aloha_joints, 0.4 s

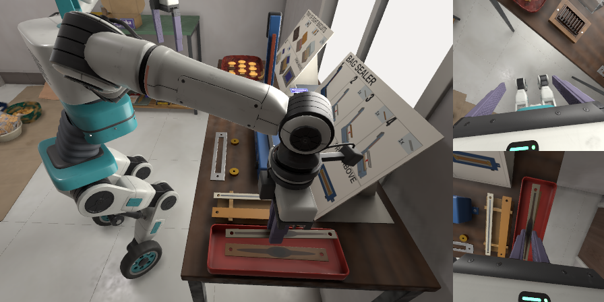R joints 30 127 -67 67 -48 78 -15, 120 -756 81, 0 1 -100, -67 -74 0, 17. L joints 127 13 -92 90 -54 97 -102, 373 6 210, 0 0 -100, 0 -100 0, 128. Torso joints 213. Base. Camera -115 -870 504, 51 55 -66, 74 -67 1
[2.214, 0.232, -1.598, 1.563, -0.943, 1.691, -1.780, 1.00, 0.519, 2.213, -1.172, 1.168, -0.834, 1.365, -0.263, 0.13, 0.213, 0.000, 0.000, 0.000]

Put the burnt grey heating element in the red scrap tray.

[2.214, 0.232, -1.598, 1.562, -0.943, 1.691, -1.780, 1.00, 0.537, 2.184, -1.233, 1.173, -0.837, 1.307, -0.241, 0.07, 0.213, 0.000, 0.000, 0.000]
